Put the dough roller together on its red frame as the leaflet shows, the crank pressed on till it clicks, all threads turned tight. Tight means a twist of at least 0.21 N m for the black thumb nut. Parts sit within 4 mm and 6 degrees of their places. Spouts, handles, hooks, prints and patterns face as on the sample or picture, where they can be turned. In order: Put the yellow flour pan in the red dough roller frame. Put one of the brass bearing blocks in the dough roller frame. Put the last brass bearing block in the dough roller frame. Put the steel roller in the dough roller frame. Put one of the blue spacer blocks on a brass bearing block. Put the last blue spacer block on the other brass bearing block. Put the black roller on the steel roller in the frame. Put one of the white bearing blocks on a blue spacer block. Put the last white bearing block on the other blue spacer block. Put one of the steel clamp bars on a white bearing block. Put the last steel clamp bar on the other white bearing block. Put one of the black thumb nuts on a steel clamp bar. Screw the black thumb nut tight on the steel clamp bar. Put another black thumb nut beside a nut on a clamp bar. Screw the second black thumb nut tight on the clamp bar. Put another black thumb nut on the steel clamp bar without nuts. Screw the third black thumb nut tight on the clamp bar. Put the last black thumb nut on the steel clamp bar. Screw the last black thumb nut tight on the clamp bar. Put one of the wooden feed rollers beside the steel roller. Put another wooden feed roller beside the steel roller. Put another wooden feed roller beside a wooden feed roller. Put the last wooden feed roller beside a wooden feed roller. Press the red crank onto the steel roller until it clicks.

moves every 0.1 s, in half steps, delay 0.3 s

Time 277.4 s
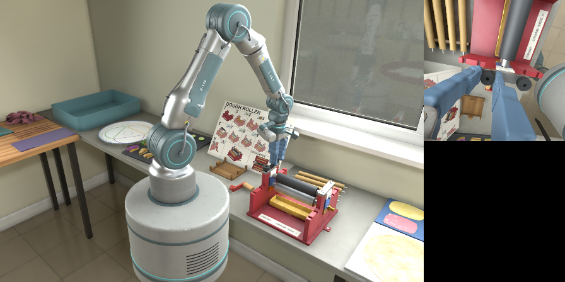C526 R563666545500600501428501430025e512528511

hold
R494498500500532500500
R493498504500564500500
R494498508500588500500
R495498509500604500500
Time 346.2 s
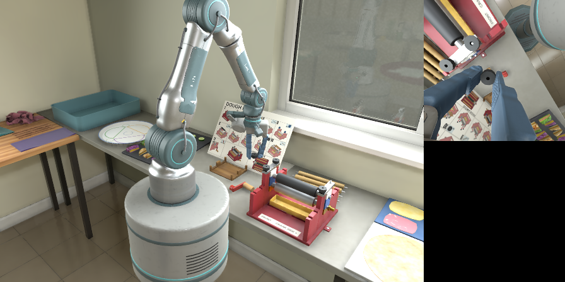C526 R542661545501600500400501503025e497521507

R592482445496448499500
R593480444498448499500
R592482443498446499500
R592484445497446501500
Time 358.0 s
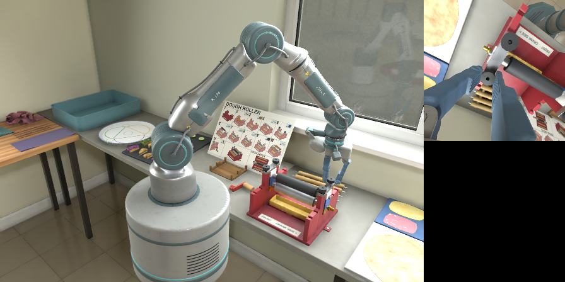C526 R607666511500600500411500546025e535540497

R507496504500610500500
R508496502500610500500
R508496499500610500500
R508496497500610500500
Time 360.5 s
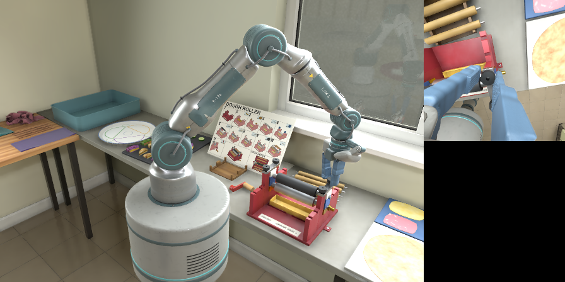C526 R610667507501600500536500407034e537542495

R508498502500426500500
R510496506498404499500
R508496512501394498500
R504498515502390499500
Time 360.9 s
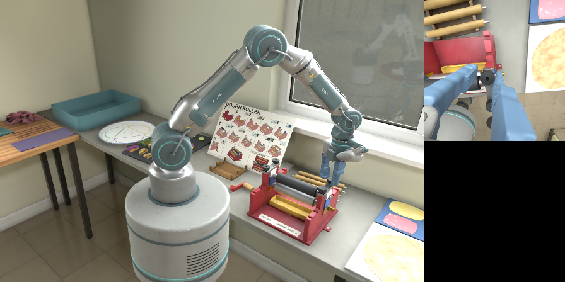C526 R611667507500600501551501414034e537542494

R500498513500390500500
R498498515499390498500
R495498516500390498500
R490496515500390500500
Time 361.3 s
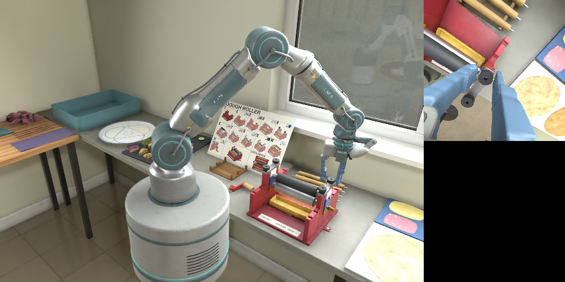C526 R613666509500600501596500474034e539543495

R488496515500390500500
R485498512500390500500
R485498507500390500500
R483498504500390500500
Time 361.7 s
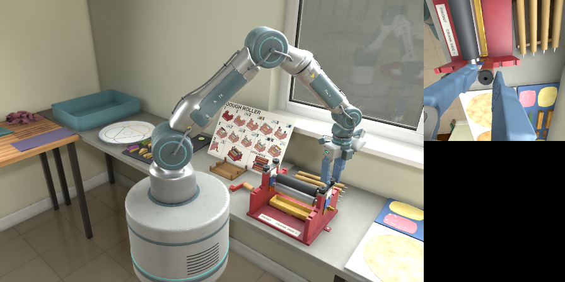C526 R613666512500600500584500554034e538543497

R482498503500390500500
R482496499500390500500
R482496495500390500500
R484498492500390500500
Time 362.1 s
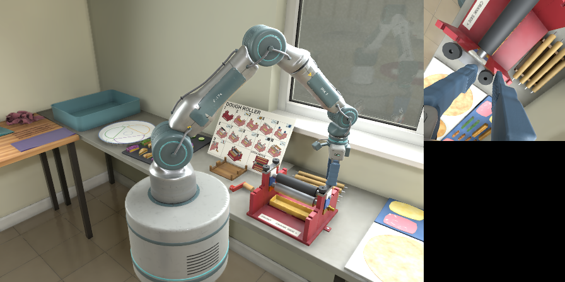C526 R610667514500600500517500599034e537542498

R485498490500390500500
R489498489500390500500
R491496486500390500500
R493498483500390500500
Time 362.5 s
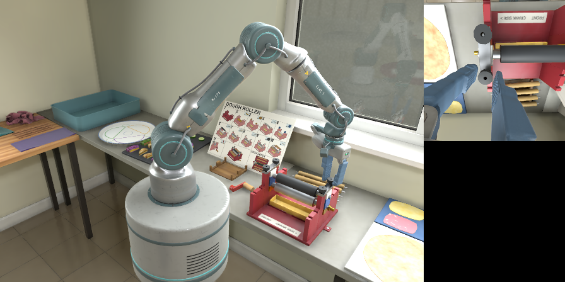C526 R607667513501600500439500579034e535540498

R498498486500400500500
R503498490500414500500
R503498494498440500481
R501498496498472499500
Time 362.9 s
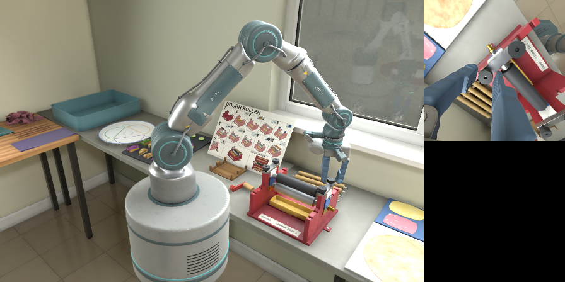C526 R605666510501600501400501508034e534539496

R498496499500494500500
hold
hold
hold
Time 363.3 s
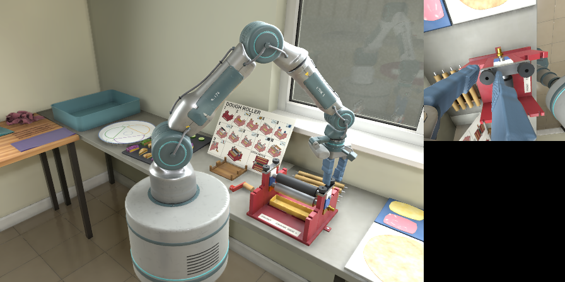C526 R606667509501600500407501463026e534540495

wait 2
R495496502500532500500
R495496507500564500500
R495496509500588500500
R498496512500604500500
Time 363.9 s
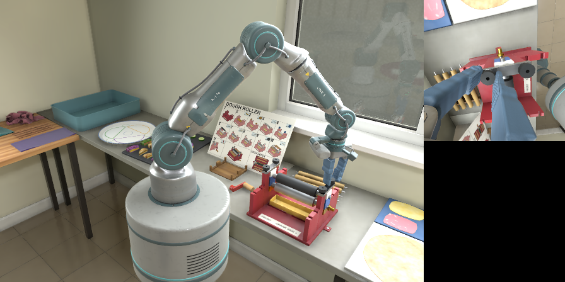C526 R606667509500600500407500463025e535540495

R500496512500610500500
R503496512500612500500
R504496509500612500500
R506496508500610500500
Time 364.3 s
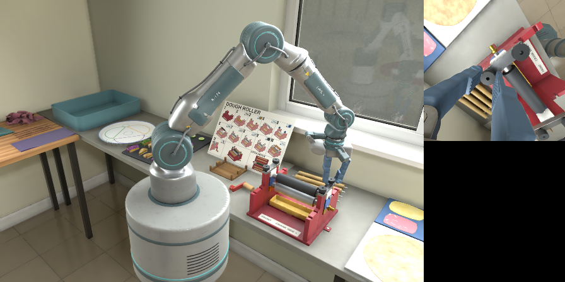C526 R606667511500600500403500523025e535540496

R506496505500610500500
R507496504500610500500
R508496502500610500500
R508496499500610500500
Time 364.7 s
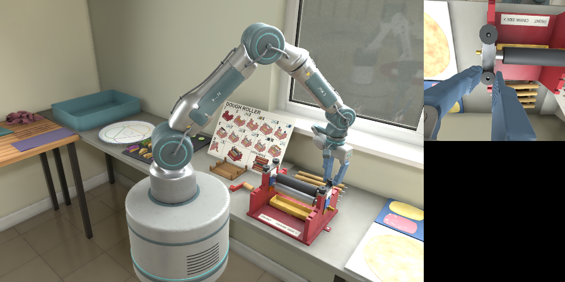C526 R608667513500600501451500587025e536541497

R506496497500610500500
R505496496500610500500
R503496494498610501500
R503496492499610501500
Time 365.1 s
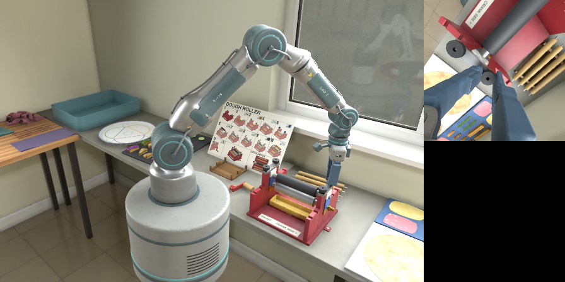C526 R610667513500600501532499595025e537542497

R501496491500610500500
R498496490500610500500
R496496491500610502500
R494496490500610502500
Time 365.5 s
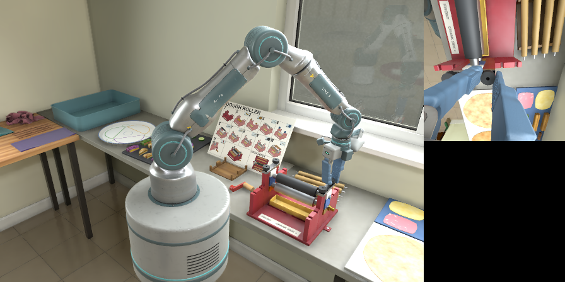C526 R612667511501600501591499541025e538543496

R492496491500610502500
R491496493501608502500
R489496495500594500500
R491496497500576500500
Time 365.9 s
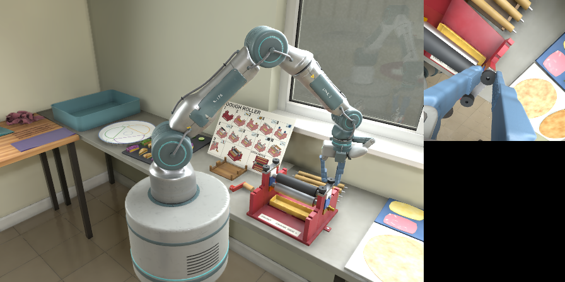C526 R612667508501600500592499460025e538543495

R493496500502544501500
hold
hold
R497496501500500500510
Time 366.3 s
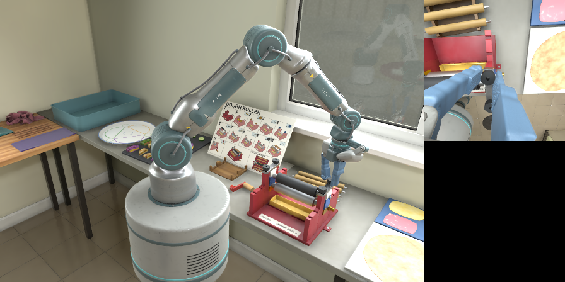C526 R611667507501600500544500410025e537542495

R497496501500500500509
hold
hold
R499496502500494500500
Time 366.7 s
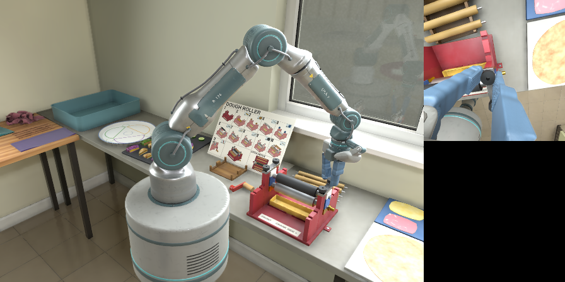C526 R610667507501600500538500408025e537542495

R502496501500470500500
R506498501500440500500
R510498503500414500500
R509498509500398500500
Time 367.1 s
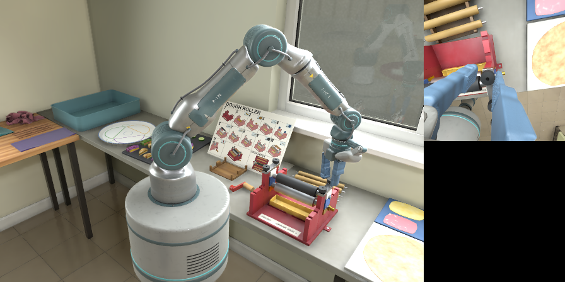C526 R611667507501600500543500410034e537542495

R505498514500392500500
R502498515500390500500
R499496515502390499500
R494496515502390498500
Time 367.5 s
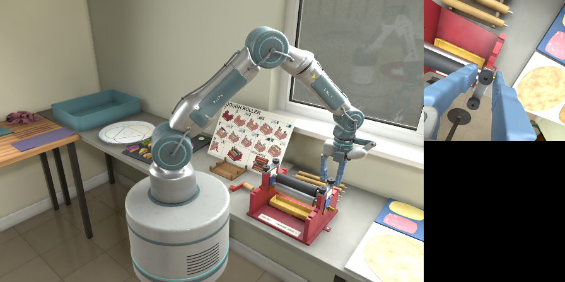C526 R613667508500600500590500456034e538543495

R491496515500390498500
R490498514500390500500
R489498512500390500500
R485498509500390500500
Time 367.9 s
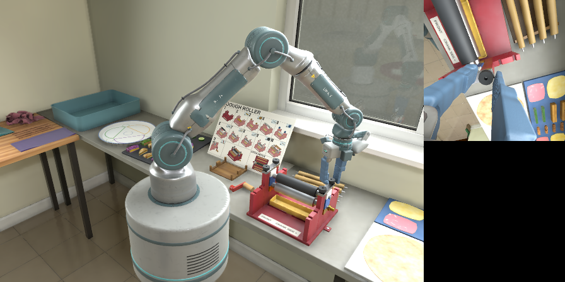C526 R613667511501600501593499536034e538543497

R482498507500390500500
R482498505500390500500
R484496500500390500500
R482496497500390500500
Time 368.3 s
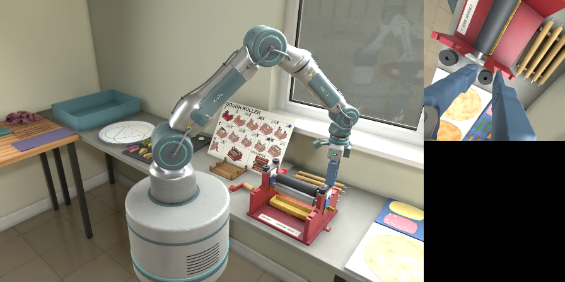C526 R611667514500600500536500593034e537543498

R483498493500390500500
R484498492500390500500
R486498489500390500500
R489496486500390500500
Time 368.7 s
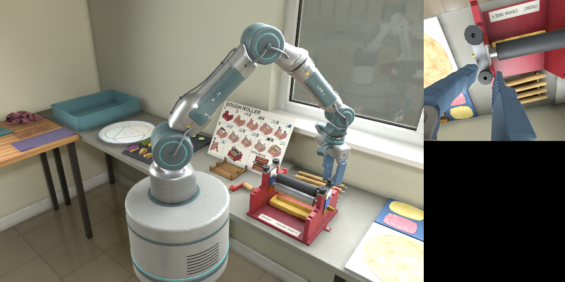C526 R607667514500600500455500589034e536541498

R492496484500390500500
R496498484500392500500
R502498488500406500500
R504498492500426500481
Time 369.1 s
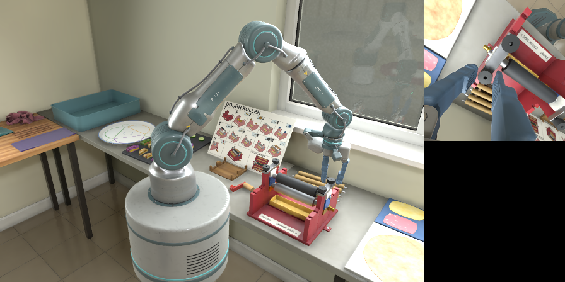C526 R605667511501600500404500527034e534539497

R503498496500456500500
hold
hold
hold
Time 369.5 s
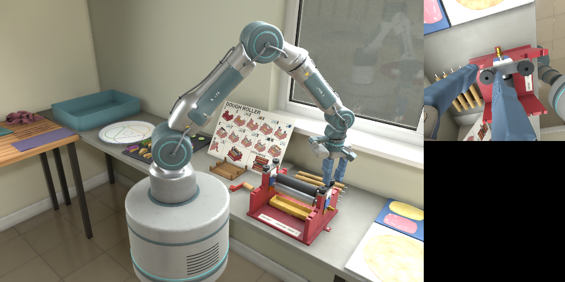C526 R606667509500600501407501464033e534539495

hold
R495498502499532497500
R495496507498564499500
R495496509500588500500
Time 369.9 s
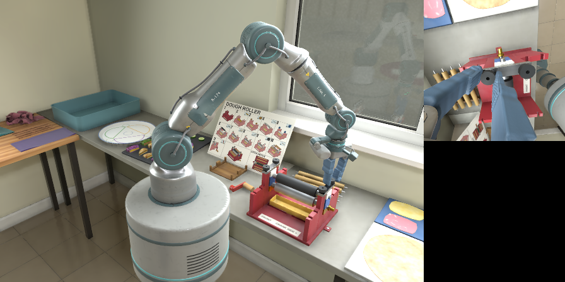C526 R606667509500600501408500461025e535540495

R498498512500604498500
R500496512500610500500
R502496512500612500500
R504496509500612500500
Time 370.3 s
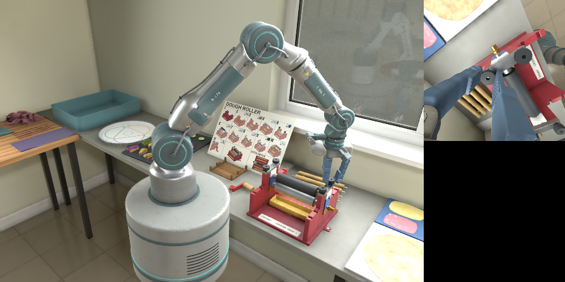C526 R606667510500600500401500511025e535540496

R506496508502612499500
R506496505501612499500
R507496504500610500500
R508496502500610500500
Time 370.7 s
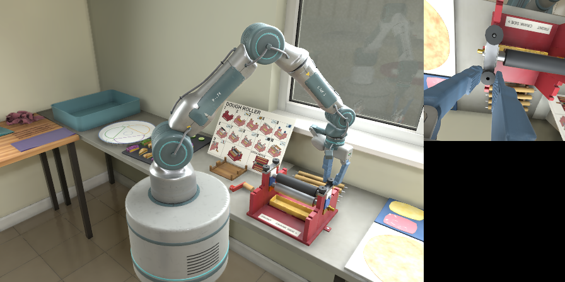C526 R608667513500600500441500581025e535541497

R508496499500610500500
R508496497500612500500
R505496496500612500500
R503496494500610500500
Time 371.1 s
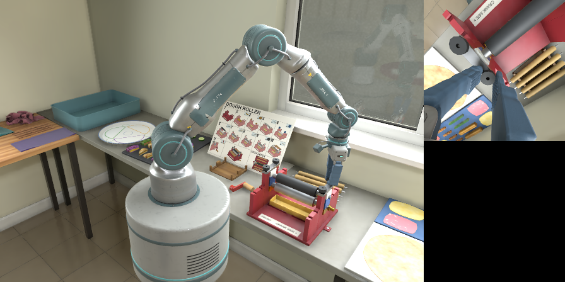C526 R610667513500600501521499598025e537542497

R503496492499610501500
R502496491499610502500
R498496490500610500500
R496496491500610500500
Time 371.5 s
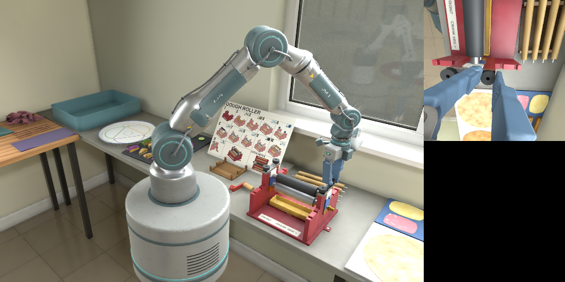C526 R612667512501600501581499559025e538543497

R494496492500610502500
R492496491500612502500
R491498493501608502500
R489498495501594502500
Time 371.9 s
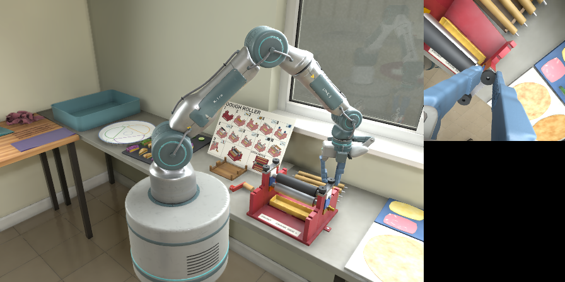C526 R612667509501600500595499470025e538543496

R491498497501576501500
R493496500500544500500
R497496501500516500500
hold
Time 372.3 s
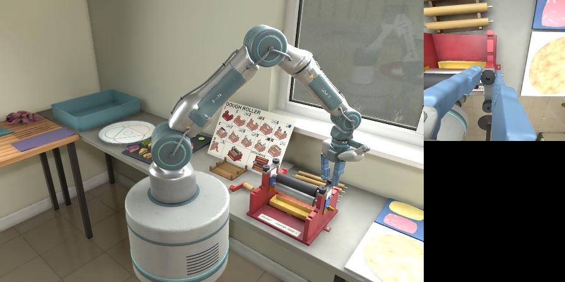C526 R611667507501600500550500413025e537542495

hold
R499496502500498500510
R499496502500498500509
hold
hold
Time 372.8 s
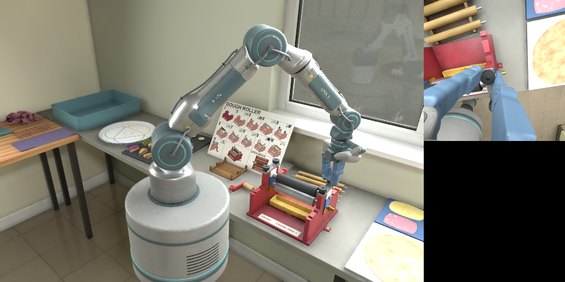C526 R610667507501600500538500407025e537542495

R497498501500494500500
R502498501500468500500
R506498501500436500500
R509498505500408500500
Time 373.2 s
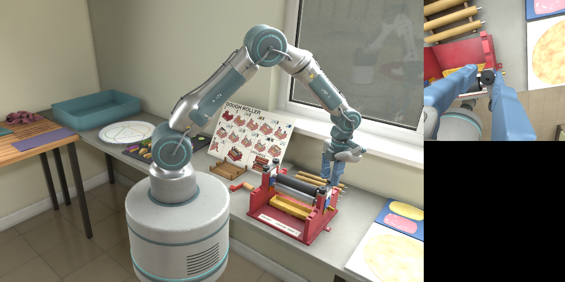C526 R611667507501600500538500408034e537542495

R508496509500390500500
R505496514500384500500
R503498517500382500500
R499498517502382499500
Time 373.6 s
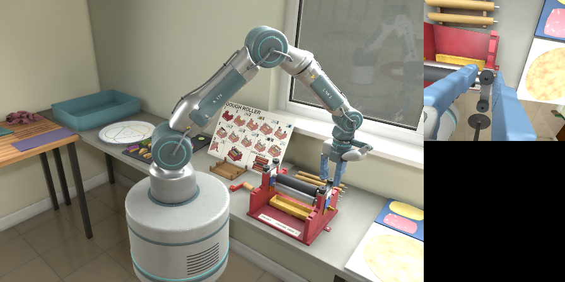C526 R612667507500600500574500432034e538543495

R495498516502382500500
R490496515500382498500
R486496514501382498500
R485496512500382500500
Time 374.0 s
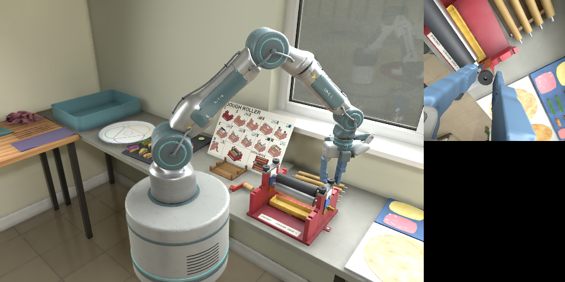C526 R613667511500600500599500514034e539544496

R483498508500382500500
R481498504500382500500
R481498500500382500500
R480498498500382500500
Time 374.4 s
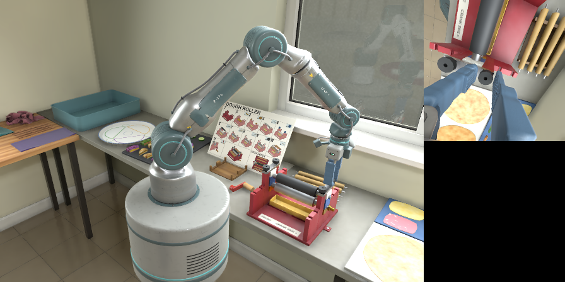C526 R611667514500600500551499586034e538543498

R480498495500382500500
R484496492500382500500
R487498487500382500500
R490498484500382500500
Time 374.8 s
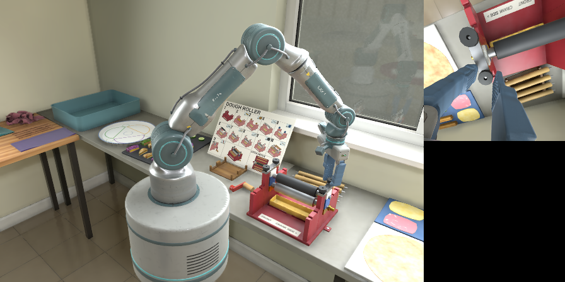C526 R608667514500600500465500594034e536541498

R493498484500382500500
R496496482500382500500
R501496484500382500500
R504498484500382500500
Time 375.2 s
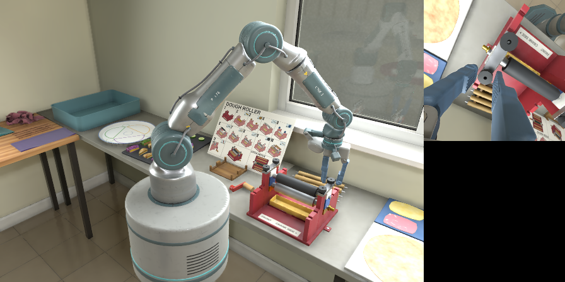C526 R605667511501600500405500531034e534540497

R507498486500384500500
R510498492498398499500
R509498497499420499481
R504498502500454500500
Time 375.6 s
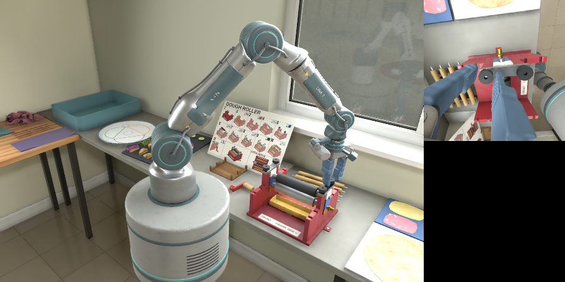C526 R606667508500600501416501446034e535540495

hold
hold
hold
hold
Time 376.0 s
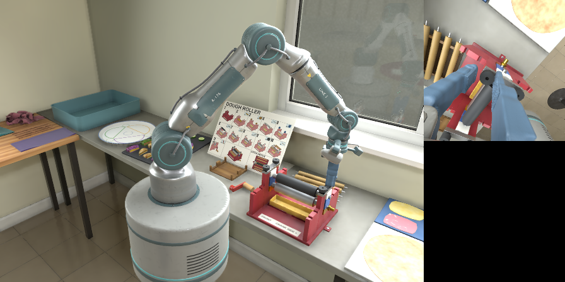C526 R608667507500600500461500408034e536541495

R496496500501500497500
hold
hold
R494496500502532499500
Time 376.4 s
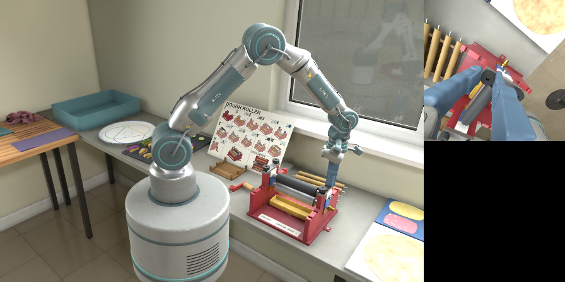C526 R608667507500600500461500408025e536541495

R491496504502566499500
R490496507502590499500
R490496510502606499500
R492496512501612499500
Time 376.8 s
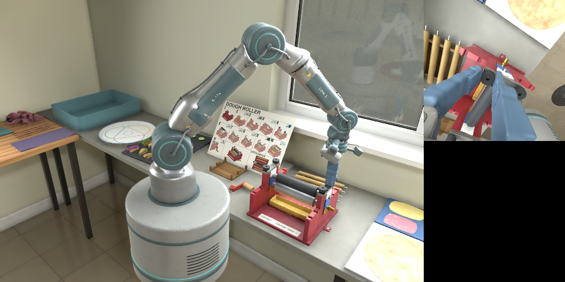C526 R608667507500600500447500415025e536540495

R493496512501612498500
R495496513501612498500
R498496514500614500500
R501496512500614500500
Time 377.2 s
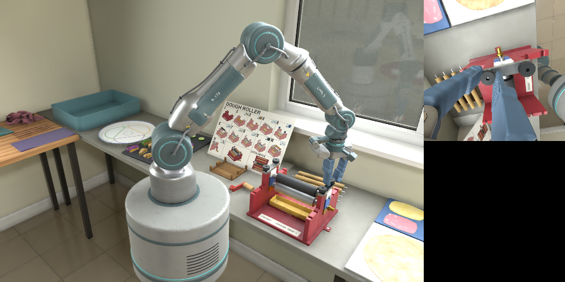C526 R606667509500600500403500478025e535540496

R504496511500612500500
R505496509499612498500
R507496507499614499500
R508496506500614500500
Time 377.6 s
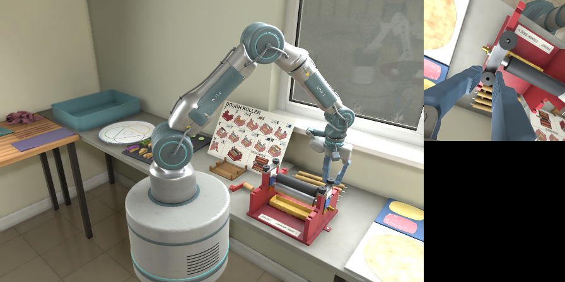C526 R607667512500600500419500559025e535540497

R507496503500612500500
R508496502500612500500
R508496498500614500500
R507496496500614500500
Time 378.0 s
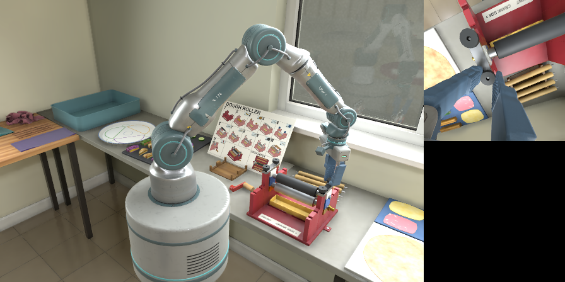C526 R609667513500600501491499600025e536542497

R506496493500614500500
R504496492498614501500
R502496491499610502500
R499496493499596502500
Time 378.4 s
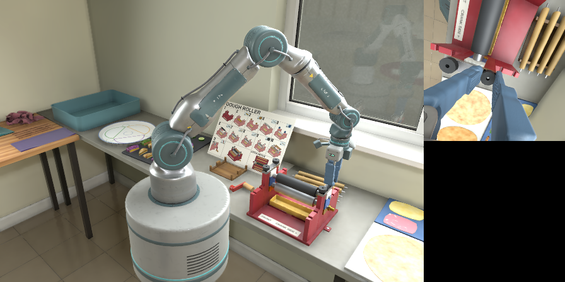C526 R612667512501600501569499572025e538543497

R498496493500580500500
R496496496500560500500
R496496498500546502500
R496496499500540502500
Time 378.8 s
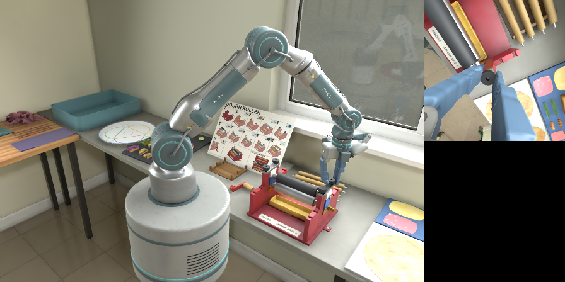C526 R612667510501600501600499504025e538543496

R496496499500536500500
R496496499500524500500
hold
hold
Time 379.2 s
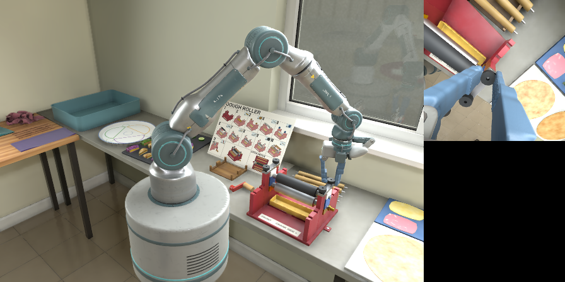C526 R612667509501600500596499470025e538543496

R496496501500512500500
R496496500500522500500
R496496500500526500500
R496496500500526500500
